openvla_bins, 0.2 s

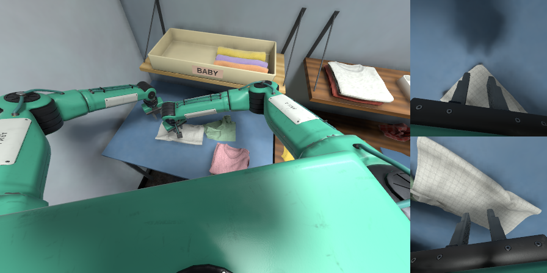R -157 -45 785, -3 29 96, -83 52 -18, 30. L -285 -127 838, -2 43 90, 86 -46 23, 30. Base. Camera 747, 0 -50 -87

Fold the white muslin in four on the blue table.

110 129 125 131 136 151 69 128 128 127 128 140 149 70 128 128 128
